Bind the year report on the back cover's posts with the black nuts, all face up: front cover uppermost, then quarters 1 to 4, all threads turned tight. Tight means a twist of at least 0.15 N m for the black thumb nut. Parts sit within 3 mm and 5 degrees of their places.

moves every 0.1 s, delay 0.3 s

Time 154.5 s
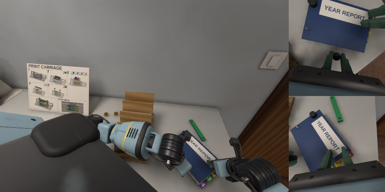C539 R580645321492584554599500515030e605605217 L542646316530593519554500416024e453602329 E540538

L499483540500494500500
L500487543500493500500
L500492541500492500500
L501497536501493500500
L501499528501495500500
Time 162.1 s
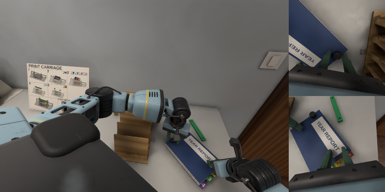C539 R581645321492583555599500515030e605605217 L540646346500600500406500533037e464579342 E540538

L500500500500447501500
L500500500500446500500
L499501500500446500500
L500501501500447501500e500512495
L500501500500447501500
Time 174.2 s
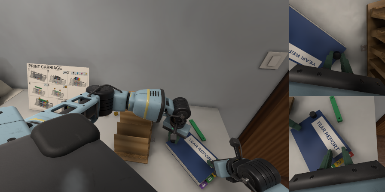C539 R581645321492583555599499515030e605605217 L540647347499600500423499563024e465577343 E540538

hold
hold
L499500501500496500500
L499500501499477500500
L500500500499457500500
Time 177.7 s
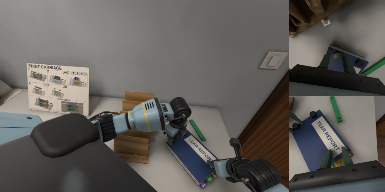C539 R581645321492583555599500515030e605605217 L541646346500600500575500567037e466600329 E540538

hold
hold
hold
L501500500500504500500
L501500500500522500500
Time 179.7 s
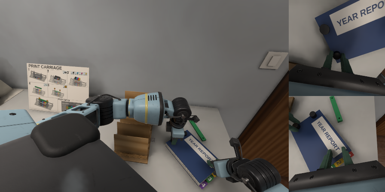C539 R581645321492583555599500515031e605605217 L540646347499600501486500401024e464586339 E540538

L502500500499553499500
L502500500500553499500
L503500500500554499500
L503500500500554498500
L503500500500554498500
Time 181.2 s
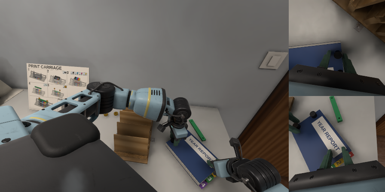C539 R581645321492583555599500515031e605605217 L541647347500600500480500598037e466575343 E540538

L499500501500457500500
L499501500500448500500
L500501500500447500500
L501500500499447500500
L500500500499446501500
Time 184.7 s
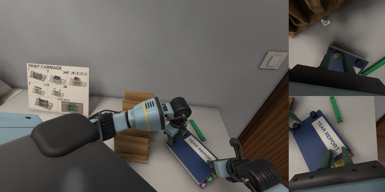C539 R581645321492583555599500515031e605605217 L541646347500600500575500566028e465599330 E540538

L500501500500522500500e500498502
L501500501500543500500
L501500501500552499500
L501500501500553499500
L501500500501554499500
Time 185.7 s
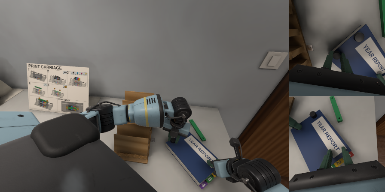C539 R581645321492583555599500515031e605605217 L541646347499600500587501451024e465592335 E540538

L502500500499554499500
L503500500499553499500
L503500500500554498500
L502500500499553498500
L502500500500554499500
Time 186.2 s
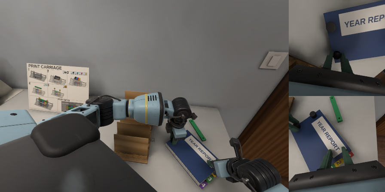C539 R581645321492583555599499515031e605605217 L540646347499600501506501400024e464587338 E540538

L502500500500554499500
L503500499500554499500
L503500499500554499500
L503500499500554499500
L503500499500554499500
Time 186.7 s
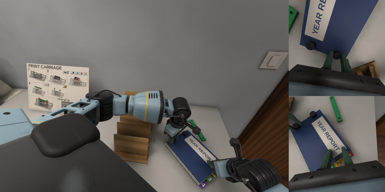C539 R581645321492583555599500515031e605605217 L540647347500600500419500441024e464582341 E540538

L503500499500554498500
L503500499500554498500
L503500499500553499500
L503500499500553499500
L503500499499554499500
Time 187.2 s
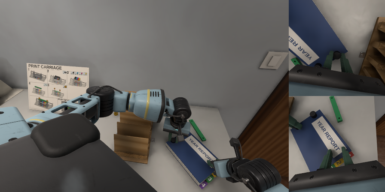C539 R581645321492583555599499515031e605605217 L540647347499600501407499537024e465578342 E540538

L503500499499550499513
L503500499500531499500
L502500499500512499500
hold
L500501501500496500500
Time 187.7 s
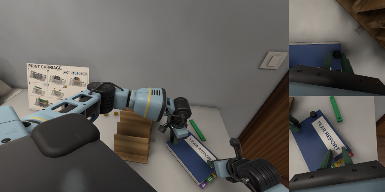C539 R581645321492583555599499515031e605605217 L541647347499600500470500595027e466575343 E540538

L500501501500477500500
L500500500499458500500
L499500500499450500500
L499500500500448501500
L500500500500447501500
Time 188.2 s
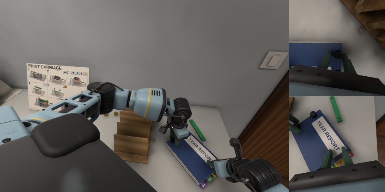C539 R581645321492583555599500515031e605605217 L541647347500600500459500591037e466575343 E540538

L501500501500447500500
L500501501499448500500
L500500500499448500500
L500500500500448501500
L499501500500448501500
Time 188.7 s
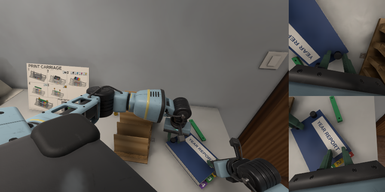C539 R581645321492583555599500515031e605605217 L541647347500600500401500516037e465578342 E540538

L500500500500448500500
L500500500500448500500
L500500500500448500500
L500501500500448501500
L500501501499448501500
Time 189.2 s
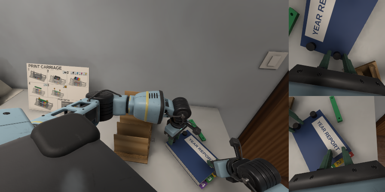C539 R581645321492583555599500515031e605605217 L541646347500600500432500427037e464582341 E540538

L500500500499447500500
L499500500500447501500e499512494
L500500500500448501500
L500501501500448501500
L500500501500448501500
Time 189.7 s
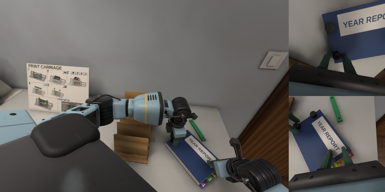C539 R581645321492583555599500515031e605605217 L541646347501600500523500403037e464586339 E540538

L499501500500448501500
L499501500500448501500
L500500500500447501500
L500500500500451500500
L500501500500470500500
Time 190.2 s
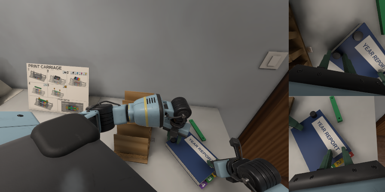C539 R581645321492583555599500515031e605605217 L541646347500600500593500464037e464592335 E540538

L500501501500489500500
hold
L500500500
L500500500500501500463
hold
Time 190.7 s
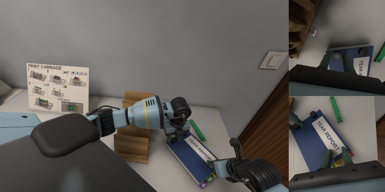C539 R581645321492583555599500515031e605605217 L541646347501600500598499521037e465596333 E540538

hold
hold
L500500500500503500500
L500500500500522500500
L501500500500543500500
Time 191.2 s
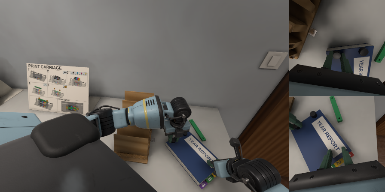C539 R581645321492583555599500515031e605605217 L541646347501600500598499520024e465596333 E540538

L501500500501553499500
L501500500501555499500
L501500500500555499500
L502500500500555499500
L502500500500554499500
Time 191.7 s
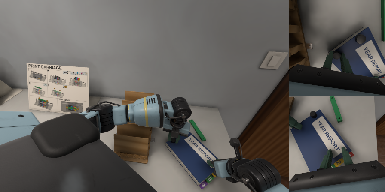C539 R581645321492583555599500515031e605605217 L541646347500600501591500458024e464593335 E540538

L502500500500555499500
L502500500500555499500
L502500500500554499500
L503500499500554499500
L503499499499555499500
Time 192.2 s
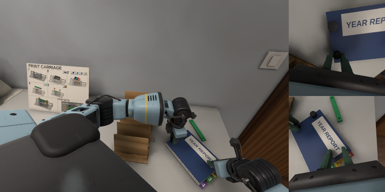C539 R581645321492583555599499515031e605605217 L541646347500600501521501402024e464587338 E540538

L503499499499555499500
L503499499500555499500
L503499499500555499500
L503499499499556498500
L503499499499555498500
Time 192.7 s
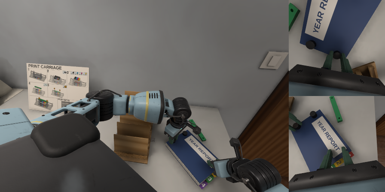C539 R581645321492583554599499515031e605605217 L540647347499600501421500438024e465582341 E540538

L503500499500555499500
L503500499500555499500
L503500498500552499500
L502499499500532499500
L502499499500512499500
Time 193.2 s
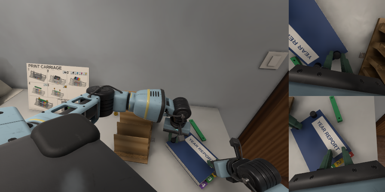C539 R581645321492584554599499515031e605605217 L540647347499600500407499536024e465578342 E540538

hold
hold
L502499499499514499500
L503499499499525499500
L502499499500518499500
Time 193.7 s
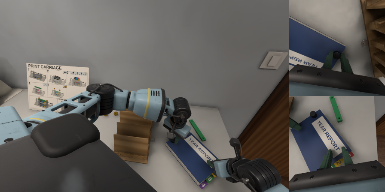C539 R581645321492584554599499515031e605605217 L540647347500600501427499568024e465576343 E540538

L502499499500507499500
hold
hold
L502499499499500499513
hold
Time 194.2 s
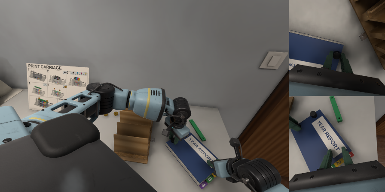C539 R581645321492584554599499515031e605605217 L540647347500600501446499584024e465575343 E540538

hold
hold
L500501500500496500500
L500501500500479501500
L500500500500461501500
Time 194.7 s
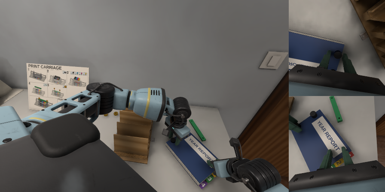C539 R581645321492583555599499515031e605605217 L541646347501600500446500584037e465575343 E540538

L500500500500452500500
L500500501500450500500
L499500501499451500500
L500500500499450500500
L500500500500450501500
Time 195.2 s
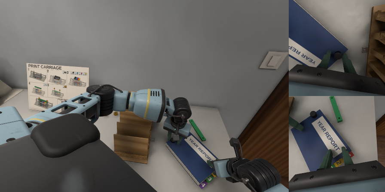C539 R581645321492583555599499515031e605605217 L541646347500600500409500541037e465577343 E540538

L500500500500450501500
L500500501500451500500
L500500501500451500500
L500501500500450501500
L500501500500450501500
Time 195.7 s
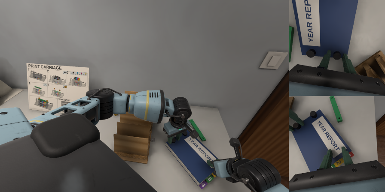C539 R581645321492583555599499515031e605605217 L541646347500600500409500458037e465580341 E540538

L500500500500450500500
L500500500500453500500
L500500500500471500500
hold
L500500501500499500500
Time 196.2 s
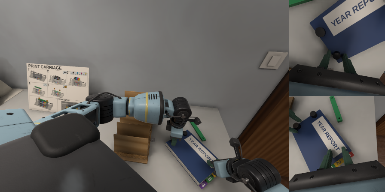C539 R581645321492583555599499515031e605605217 L541646347500600501479501402037e464584340 E540538

hold
L500500500500500500497
L499501501
L498502502
hold
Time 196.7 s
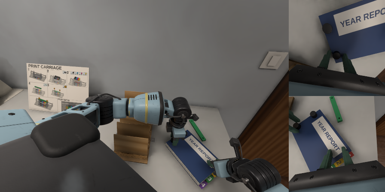C539 R581645321492583555599499515031e605605217 L541646347500600500505500400035e464586339 E540538

hold
L500500500500500500466
hold
hold
hold
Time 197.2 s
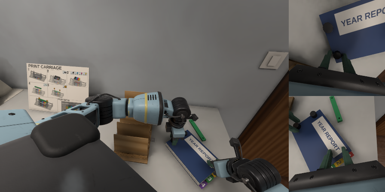C539 R581645321492583555599499515031e605605217 L540647347500600501505501400028e464586339 E540538

L500500500500504500500
L500500500500521500500
L500500500500541500500
L500500500500550499500
L500500500500552499500
L500500500500552500500
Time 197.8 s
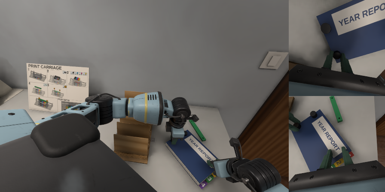C539 R580645321492583555599499515031e605605217 L540647347500600500492500400024e464585339 E540538

L500500500501551500500
L500500500501552499500
L500500500500552499500
L500500499500553499500
L500500499500549499500
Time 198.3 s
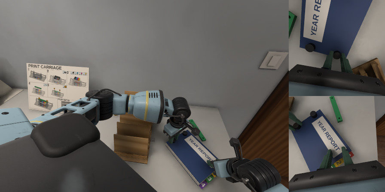C539 R581645321492583555599499515031e605605217 L540647347500600500415500448024e464581341 E540538

L500500499500531500500
hold
hold
hold
L500500499500522500500
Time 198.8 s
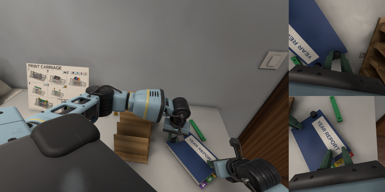C539 R580645321492583555599499515031e605605217 L540647347500600501404500528024e465578342 E540538

L500500499500543500500
L500500499500551500500
L500499500500548500500
L501499500500532500500
hold
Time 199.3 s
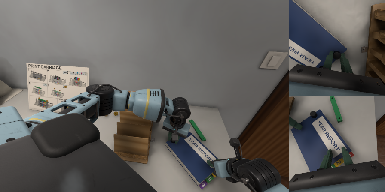C539 R580645321492583555599499515031e605605217 L540647347500600501418500557024e465576343 E540538

hold
hold
L501500500500501500518
hold
hold
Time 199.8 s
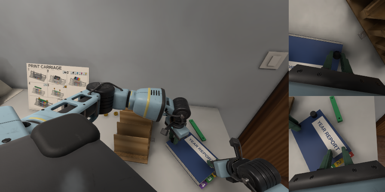C539 R581645321492583555599499515031e605605217 L540647347500600501451499587024e465575343 E540538

hold
L499496501500496500500
L500489501500489500500
L505486503500485500500
L512491507499484500500
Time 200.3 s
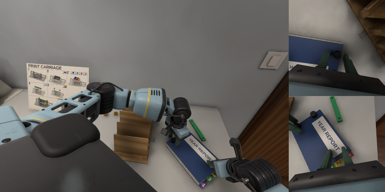C539 R580645321492583555599499515031e605605217 L541647347500600501452499588042e466575343 E540538

L517497510499484500500
L521500512500484500500
L522500513500484500500
L522501513500484500500
L520502512500484500500
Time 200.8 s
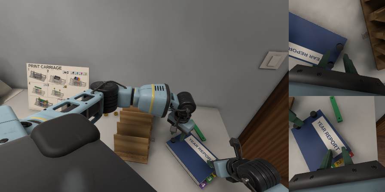C539 R580645321492583555599499515031e605605217 L546642351500600500429500571042e469574343 E540538

L518504510500484500500
L512507508500484500500
L506512504500484500500
L501512501500476500495
L499507500500460500500
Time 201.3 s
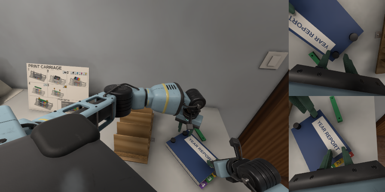C539 R580645321492583555599499515031e605605217 L557643357500600500411500546042e482574339 E540538

L500502500500449501500
L500500500500446501500
L500500500500458501500
L499501500500479500500
hold
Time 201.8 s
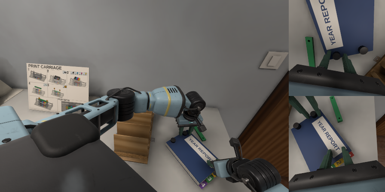C539 R581645321492583555599499515031e605605217 L557646358500600500402500480037e484577337 E540538

hold
hold
L500500502500501500497
L500501503500500500463
L500501502500500500500
hold
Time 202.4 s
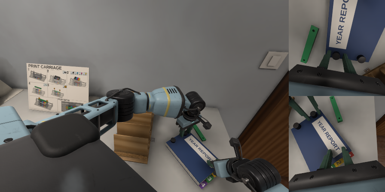C539 R580645321492583555599499515031e605605217 L557647358501600500412501453037e484578337 E540538

hold
L500500500
hold
L500500500500504500500
L500500500500522500500
